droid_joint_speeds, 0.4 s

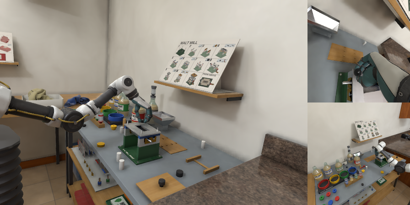R joints 65 3 64 -21 -93 32, 680 -321 149, 0 0 -100, 76 -65 0, 14, tips 4 32 122, 22 60 125, 3 63 125, -13 58 121, -28 60 109. Torso joints 279. Base. Camera -62 -987 471, 76 61 -22, 64 -76 8

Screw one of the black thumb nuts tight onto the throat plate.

[0.07, -0.05, -0.18, -0.23, -0.05, 0.38, 1.00, 0.005, 0.000, -0.001, 0.000, 0.000, 0.000, 0.000, 0.000, 0.000, 0.000, 0.000, 0.000, 0.000, 0.000, 0.000, 0.000, 0.000, 0.000, 0.003]
